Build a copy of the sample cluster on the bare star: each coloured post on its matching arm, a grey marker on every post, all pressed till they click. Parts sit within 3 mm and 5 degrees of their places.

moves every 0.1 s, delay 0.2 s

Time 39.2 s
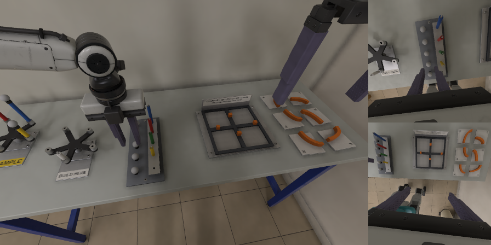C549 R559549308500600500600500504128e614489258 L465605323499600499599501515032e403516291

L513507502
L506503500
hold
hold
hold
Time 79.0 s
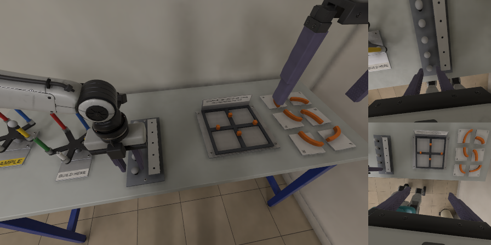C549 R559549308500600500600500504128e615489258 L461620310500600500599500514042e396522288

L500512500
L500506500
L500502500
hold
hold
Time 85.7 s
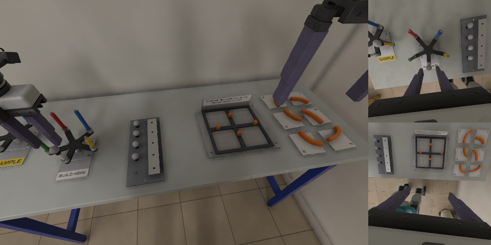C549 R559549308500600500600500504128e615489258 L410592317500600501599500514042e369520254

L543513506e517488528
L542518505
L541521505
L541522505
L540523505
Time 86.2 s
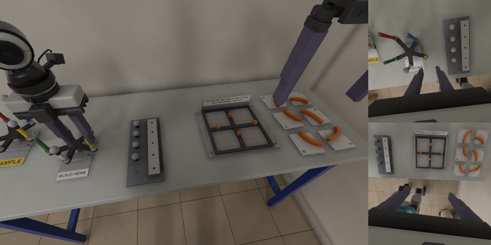C549 R559549308500600500600500504128e615489258 L433599319499600500599501514042e379516270

L539524505e526504529
L537525505e525505526
L531524504e523508522
L525521503e518510517
L516516502e512507511
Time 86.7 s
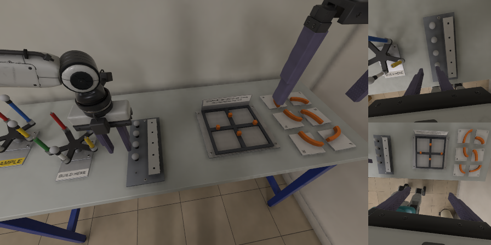C549 R559549308500600500600500504128e614489258 L454612321499600500599501514042e394519286

L509510502
L503505501
hold
L500500500
hold
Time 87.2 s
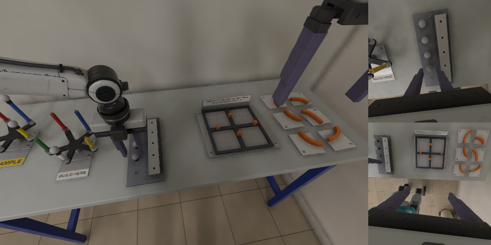C549 R559549308500600500600500504128e615489258 L459618322500600500599500514042e398521289

L500501500
L500506500
L499512500
L499515500
L500515500
L500511500
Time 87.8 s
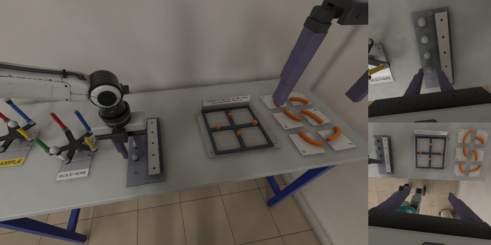C549 R559549308500600500600500504128e615489258 L459622322500600500599500514042e398524290

L500506500
L500503500
hold
hold
L500500500500500500460
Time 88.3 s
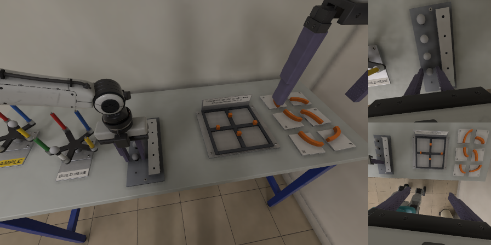C549 R559549308500600500600500504128e615489258 L459626322500600500599500514042e399526291

L500500500500500500460
L500500500500500500460
L500500500500500500469
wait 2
L500499500
L500495500
L500490500
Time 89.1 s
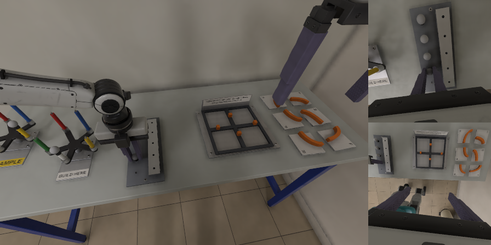C549 R559549308500600500600500504128e615489258 L459626322500600500599500514021e399526291

L498482500
L495473500e493484492
L485467502e488482487
L475465503e482485482
L468467504e478488478
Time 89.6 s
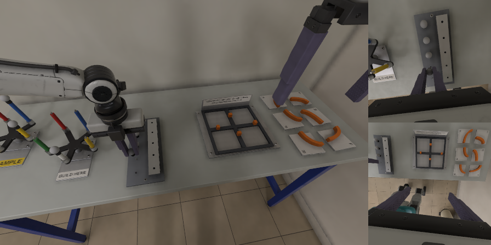C549 R559549308500600500600500504128e614489258 L455614323500600501599500514021e395519287

L463470505e478492477
L460474506e478494476
L460479506
L463485505
L469490504
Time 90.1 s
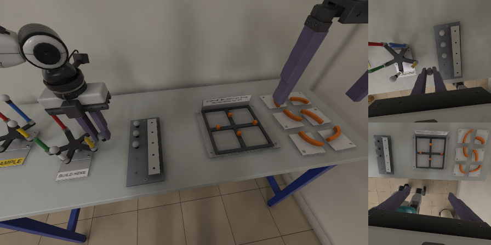C549 R559549308500600500600500504128e615489258 L435598326501600500599499514021e382515274

L478496503
L487502502
L494503501
hold
hold
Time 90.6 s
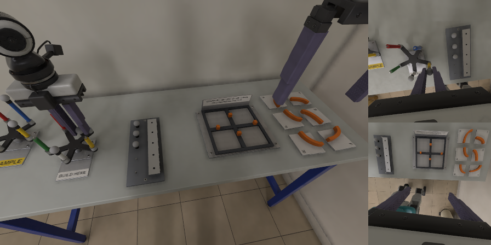C549 R559549308500600500600500504128e615489258 L424596327500600500599500514021e378517269

hold
L501505500
L501510500
L500510500
L500507500
L500504500
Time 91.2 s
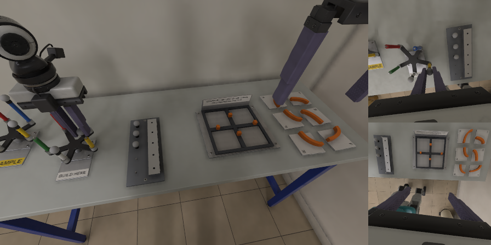C549 R559549308500600500600500504128e615489258 L424599327500600500599500514021e378518270

hold
hold
L500502500
L500504500
L500508500
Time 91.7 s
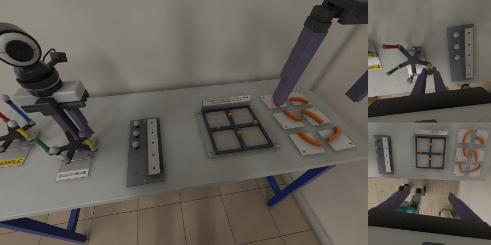C549 R559549308500600500600500504128e615489258 L424600327500600500599500514021e378519270

L500512500e501501502
hold
L500512500
hold
hold
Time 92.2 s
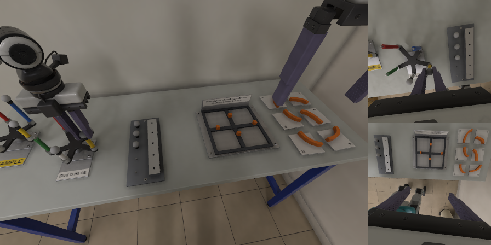C549 R559549308500600500600500504128e614489259 L424601328499600501599501514021e378518271

L500505500
L500499500
L500498500
hold
L500497500
hold
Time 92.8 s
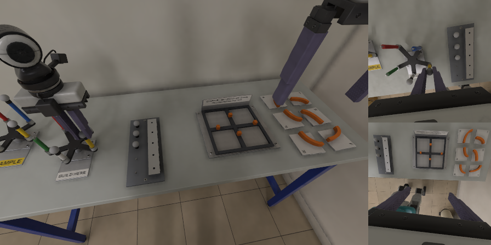C549 R559549308500600500600500504128e615489258 L424601327500600500599500514021e378518270

L500497500500500500521
hold
hold
hold
L500500499
L500496499
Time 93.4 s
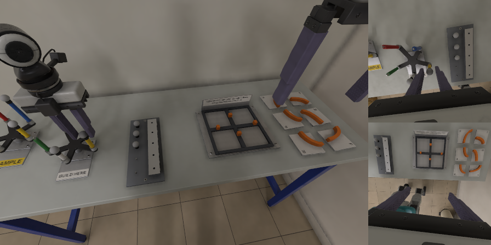C549 R559549308500600500600500504128e615489258 L424600327500600501599500514042e378518270

L500489500
L500479500
L503472500
L515479503e510487507
L528491507
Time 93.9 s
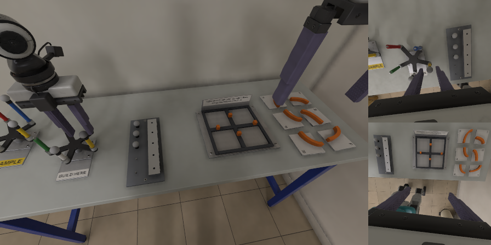C549 R559549308500600500600500504128e615489258 L424593327500600501599500514042e378515269

L534507509
L535521508
L533529508
L532531507
L530533507e521510521
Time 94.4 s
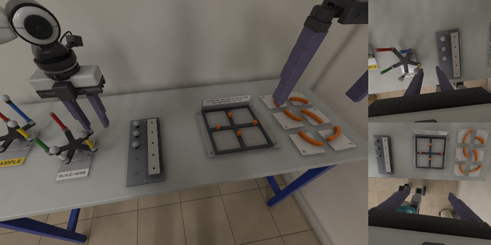C549 R559549308500600500600500504128e615489258 L441595331499600500599501514042e389514281

L527533506e521510519
L521531505e518512516
L515527504
L509520502
L504513501
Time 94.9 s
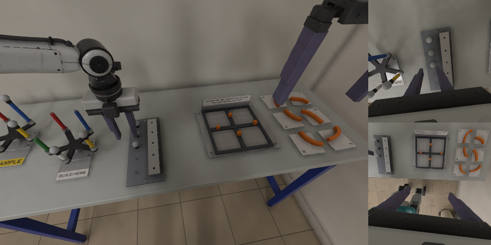C549 R559549308500600500600500504128e615489258 L455613334499600500599501514042e400521291

L501506500
hold
L500500500
hold
L500501500
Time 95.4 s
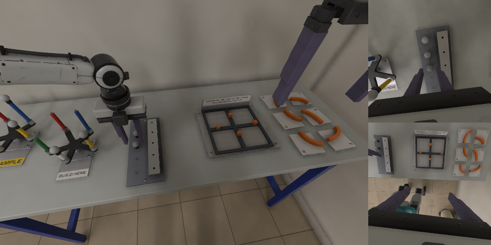C549 R559549308500600500600500504128e615489258 L457618334500600500599500514042e401523292

L500506500
L500511500
L500515500
L500516501
L500512500
L500506500
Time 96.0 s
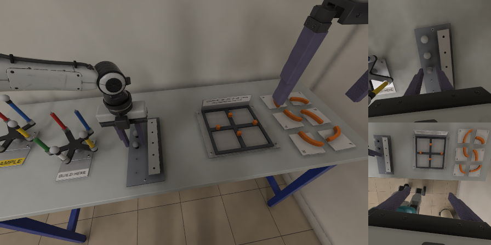C549 R559549308500600500600500504128e615489258 L457624334500600500599500514042e402526293

hold
hold
L500500500500500500460
L500500500500500500460
L500500500500500500460
L500500500500500500471
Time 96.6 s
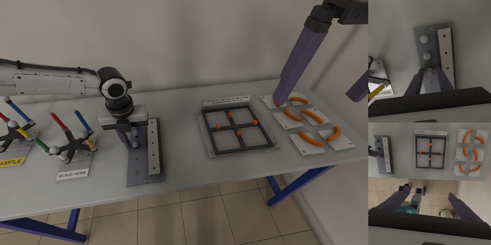C549 R559549308500600500600500504128e615489258 L457626334500600500599500514040e402527293

hold
hold
L500499500
L500496500
L499490500
L496480501e496489496
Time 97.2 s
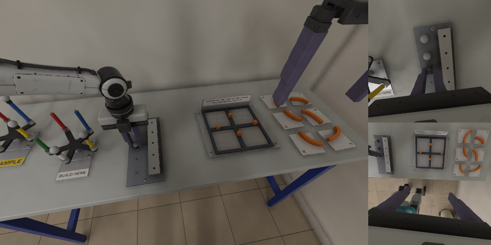C549 R559549308500600500600500504128e615489258 L457625334500600500599500514021e402527293

L492471502e493484493
L483465504e488483489
L474463506e483484485
L468463508e483486484
L465464508499500500500e484488484
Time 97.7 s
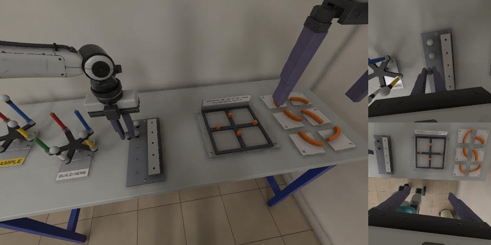C549 R559549308500600500600500504128e615489258 L449609336500600501599500514021e396519288

L464466509e485490484
L463468510
L461470510
L460472510
L463478509
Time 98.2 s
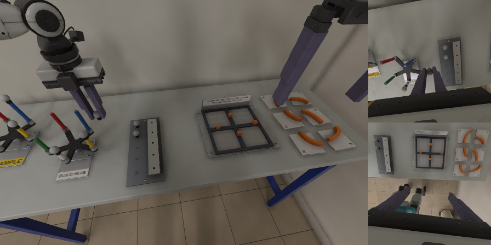C549 R559549308500600500600500504128e615489258 L429590342501600500599499514021e388514279

L469486507
L479497505e498498497
L489504503
L496504502
hold
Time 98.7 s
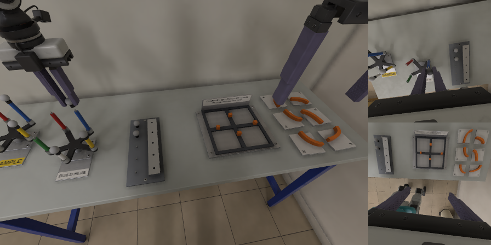C549 R559549308500600500600500504128e615489258 L415584345500600500599500514021e385513276

hold
hold
L500505500
L500510500
L500510500
L500507500
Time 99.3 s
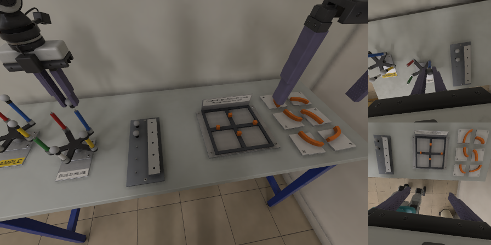C549 R559549308500600500600500504128e615489258 L414586345500600500599500514021e385515277

L501504500
hold
L500500500
hold
hold
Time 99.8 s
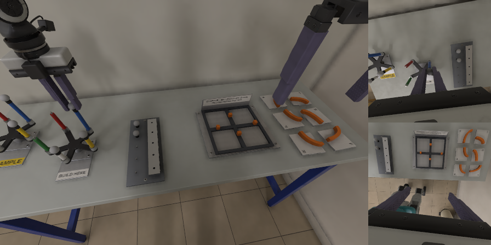C549 R559549308500600500600500504128e615489258 L414589345500600500599500514021e385515277

L500502500
L500505500
L500508500
L500512500
L500513500
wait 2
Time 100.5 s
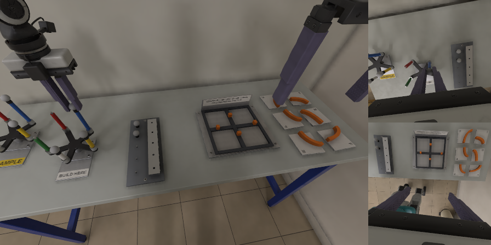C549 R559549308500600500600500504128e614489259 L414590346500600501599500514021e384516278

L500505500
L500499500
L500497500
hold
hold
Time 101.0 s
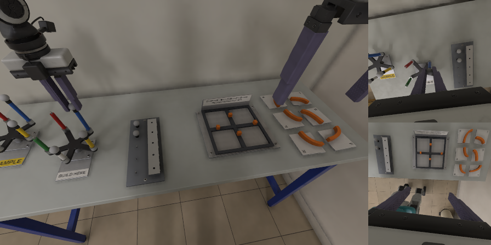C549 R559549308500600500600500504128e615489258 L414589345500600500599500514021e385516277

hold
L500497500500500500521
hold
hold
hold
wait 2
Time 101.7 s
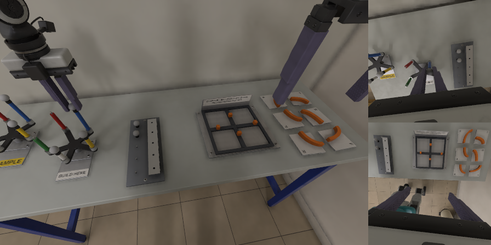C549 R559549308500600500600500504128e615489258 L414589346500600500599500514041e384516277

L500501500
L500496500
L500488499
L501477500
L504472500e505487499
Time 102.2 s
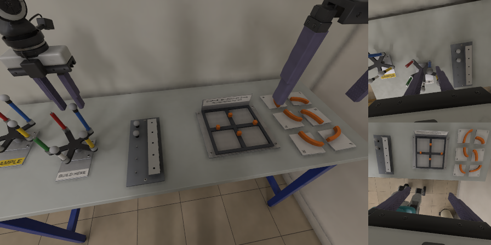C549 R559549308500600500600500504128e615489258 L414586345500600500599500514042e385515276

L519483500e510488505
L534499501e514493511
L540513502
L539522502
L537528502
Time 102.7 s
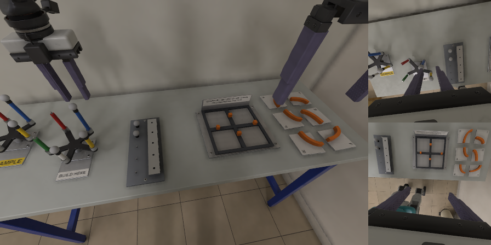C549 R559549308500600500600500504128e614489258 L427581346500600500599500514042e390511280

L535530502
L533532501
L531534501e516510514
L527537501e517511514
L524538501
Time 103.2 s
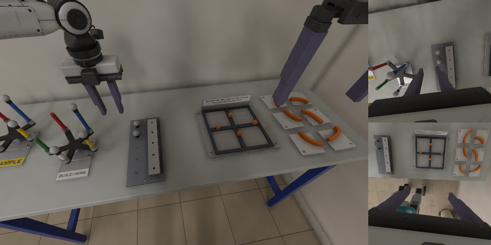C549 R559549308500600500600500504128e615489258 L446598346500600500599501514042e400517289

L517536501
L511530501
L505521500
L502514500
hold
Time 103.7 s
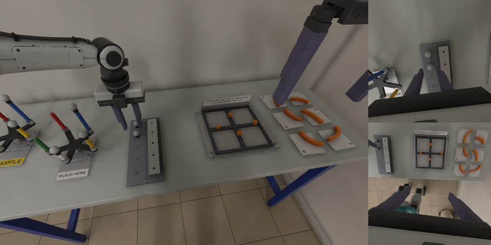C549 R559549308500600500600500504128e615489258 L455616347500600500599500514042e406525295

hold
L500500500
L500500500
L500501500
L500506501
L500512501
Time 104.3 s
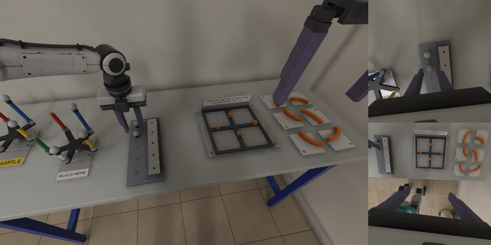C549 R559549308500600500600500504128e615489258 L455618347500600500599500514042e406526295

L500515500
L500516500e503506502
L500511500e502503501
L500506500e502501501
L500503500
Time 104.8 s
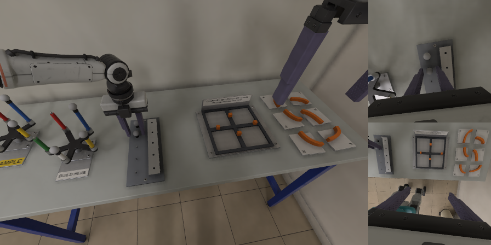C549 R559549308500600500600500504128e615489258 L455625347500600500599500514042e408529296

hold
hold
L500500499500500500460
L500500499500500500460
L499500500500500500460
hold
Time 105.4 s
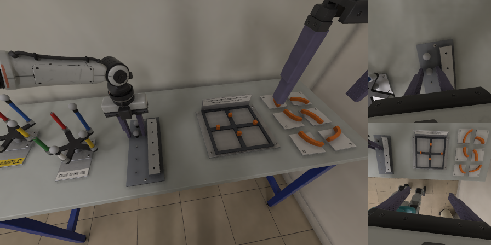C549 R559549308500600500600500504128e615489258 L455625347500600500599500514042e408529296

hold
L500500500500500500478
hold
hold
L500497500
L500493500
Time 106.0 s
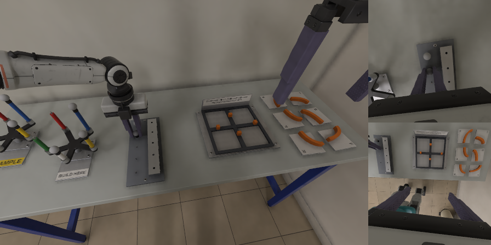C549 R559549308500600500600500504128e615489258 L455625347500600500599500514021e408529296

L500485500
L500475500
L498465500
L495457500
L488453500e491476490
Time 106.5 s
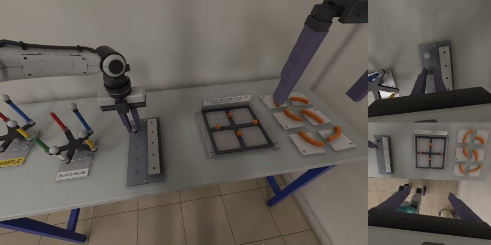C549 R559549308500600500600500504128e615489258 L454614347500600500599500514021e406524294

L481454499
L475458499
L469463500
L464467500
L460472499e483490483
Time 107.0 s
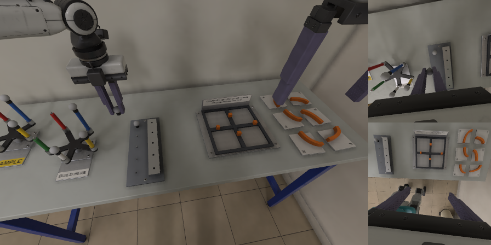C549 R559549308500600500600500504128e615489258 L443590347500600500599500514021e398514287

L457476499e484492484
L454481500e483497484
L452487500e484500485
L451493499e485503486
L451499500e487504488
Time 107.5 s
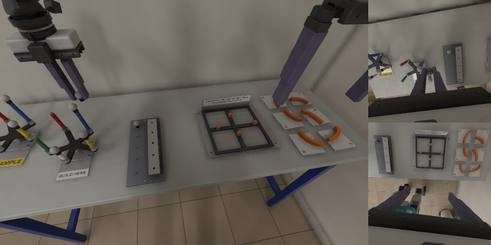C549 R559549308500600500600500504128e615489258 L418578347501600500599499514021e388511278

L451506500
L458515500
L469522500
L481522500
L492517500
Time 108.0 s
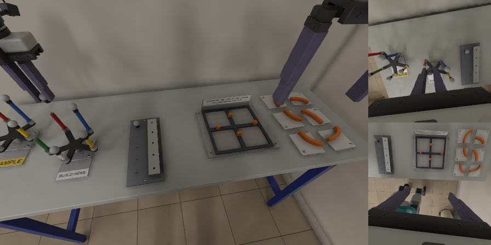C549 R559549308500600500600500504128e615489258 L395583347501600500599499514021e381516273

L498510500
L500504500
hold
hold
hold
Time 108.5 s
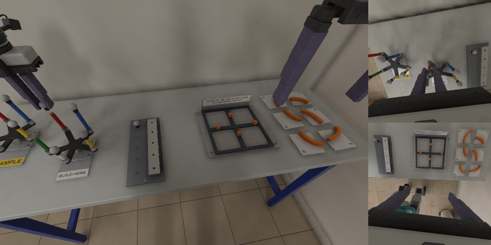C549 R559549308500600500600500504128e615489258 L392588347500600500599500514021e380518273

L500505500
L500510500
L500510500
L500506500
L500503500
hold
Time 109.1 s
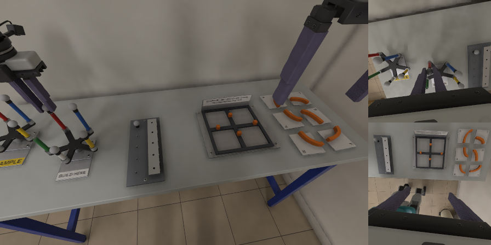C549 R559549308500600500600500504128e615489258 L392592347500600500599500514021e380520273

hold
hold
L500502500
L500505500
L500509500
L500512500
